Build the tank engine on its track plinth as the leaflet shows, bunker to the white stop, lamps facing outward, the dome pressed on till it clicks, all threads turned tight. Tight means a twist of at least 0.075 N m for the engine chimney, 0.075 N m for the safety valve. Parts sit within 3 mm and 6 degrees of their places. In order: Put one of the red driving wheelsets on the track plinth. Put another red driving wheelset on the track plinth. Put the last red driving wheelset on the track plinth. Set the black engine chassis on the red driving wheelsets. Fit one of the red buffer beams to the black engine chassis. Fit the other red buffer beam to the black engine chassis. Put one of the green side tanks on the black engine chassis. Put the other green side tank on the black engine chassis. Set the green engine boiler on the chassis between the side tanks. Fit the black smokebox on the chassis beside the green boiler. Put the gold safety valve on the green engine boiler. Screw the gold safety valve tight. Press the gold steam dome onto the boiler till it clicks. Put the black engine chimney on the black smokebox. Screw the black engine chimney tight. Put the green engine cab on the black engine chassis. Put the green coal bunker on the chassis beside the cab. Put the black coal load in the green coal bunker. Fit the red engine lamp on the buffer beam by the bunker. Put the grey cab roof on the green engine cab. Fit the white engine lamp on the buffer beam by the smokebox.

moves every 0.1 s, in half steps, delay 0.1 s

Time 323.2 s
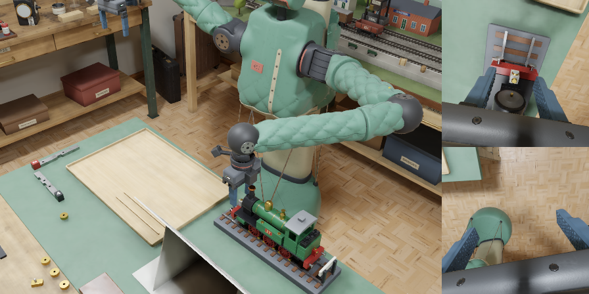C537 R398683681500600500421500562110e413646806 L513735501500600500571500570053e634685540

L518390519e498460510
L519394522e498460510
L515422520e497472507
L513452515
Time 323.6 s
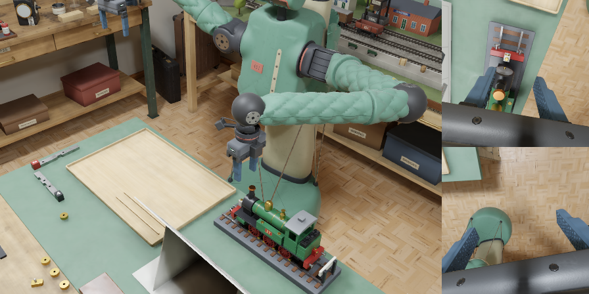C537 R398683681500600500421500562110e413646806 L516713504500600500571500570053e636677542

L507476508
L504492502
hold
hold
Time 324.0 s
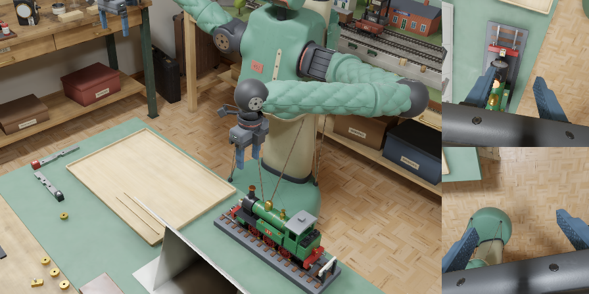C537 R398683681500600500421500562110e413646806 L518707506500600500572500570053e637674543

hold
hold
L504498502
L504496502
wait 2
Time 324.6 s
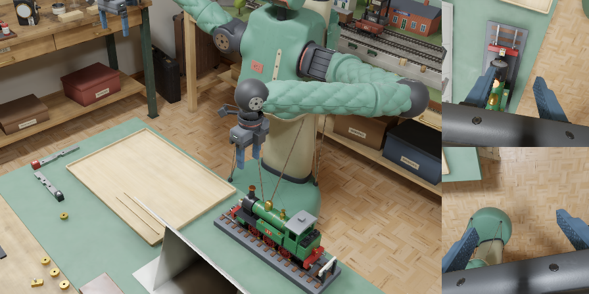C537 R398683681500600500421500562110e413646806 L518707506500600500571500570053e637674543

hold
L501492516500500500540
L502484534500500500540
L501472555499500502540
L502464573499500502540
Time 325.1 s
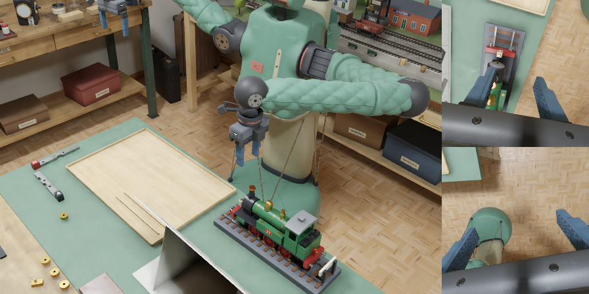C537 R398683681500600500421500562110e413646806 L518706510500600500571500570063e638674543

L500460590500500500525
L499460598e497476507
L500464592e495476506
L500470581e494484504
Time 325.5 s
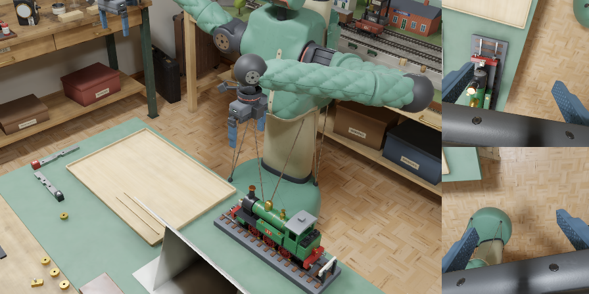C537 R398683681500600500421500562110e413646806 L518699525500600500571501570110e640670545

L499484559e490488502
L500494539
L502498519
L504498506
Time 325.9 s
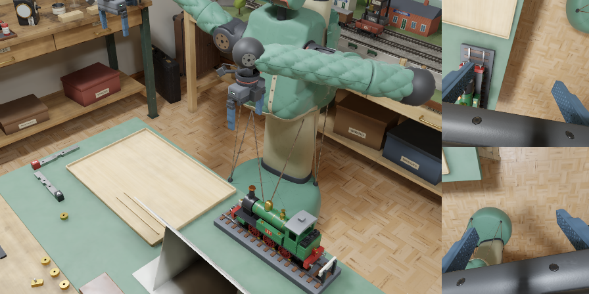C537 R398683681500600500421500562110e413646805 L517694541500600500571500570110e641667547

hold
hold
hold
hold
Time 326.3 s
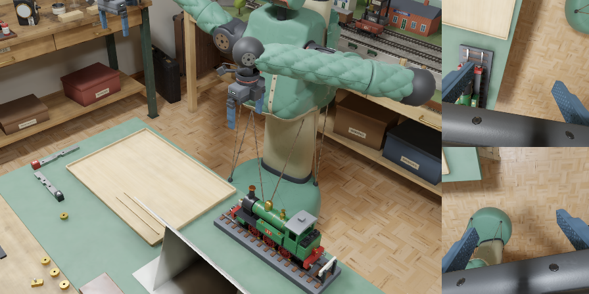C537 R398683681500600500421500562110e413646805 L517694542500600500571500570110e641667547

hold
hold
hold
hold
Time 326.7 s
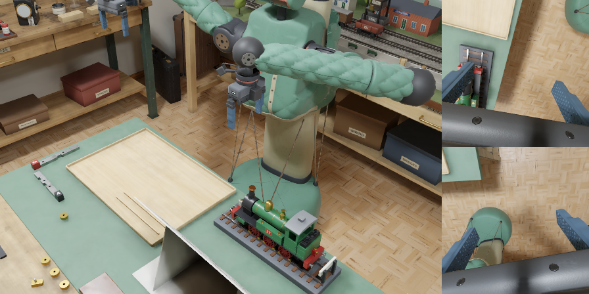C537 R398683681500600500421500562110e413646805 L517694542500600500571500570110e641667547

hold
hold
hold
hold
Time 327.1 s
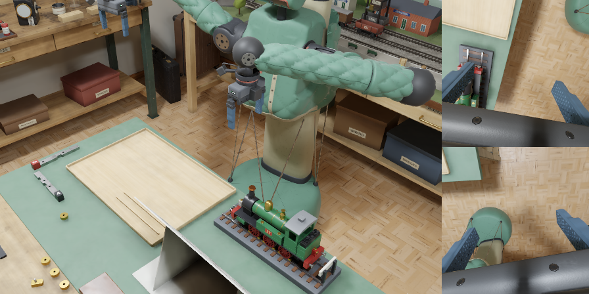C537 R398683681500600500421500562110e413646805 L517694542500600500571500570110e641667547

done
